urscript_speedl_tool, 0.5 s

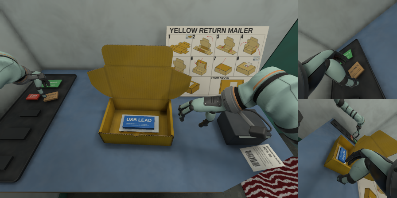R 131 355 231, -13 99 4, -93 -14 34, 45, tips 12 11 104, 17 68 106, 4 68 105. L -438 409 423, 0 100 -1, 33 -1 -94, 59, tips 12 -4 105, 18 -74 105, 3 -75 105. Base. Head 0 35. Camera 1284, 0 74 67, 100 0 0

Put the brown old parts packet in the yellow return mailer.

speedl(in_tool([0.000, 0.000, 0.000, 0.00, 0.00, 0.00]), a=5) # right
rq_move(114) # right
set_thumb([0.000, 0.000, 0.000]) # right
set_index([0.000, 0.000, 0.000]) # right
set_middle([0.000, 0.000, 0.000]) # right
speedl(in_tool([-0.010, -0.026, 0.007, 0.00, 0.00, -0.03]), a=5) # left
rq_move(68) # left
set_thumb([0.000, 0.000, 0.000]) # left
set_index([0.000, 0.000, 0.000]) # left
set_middle([0.000, 0.000, 0.000]) # left
set_base([0.000, 0.000, 0.000])
set_head([0.00, 0.00])
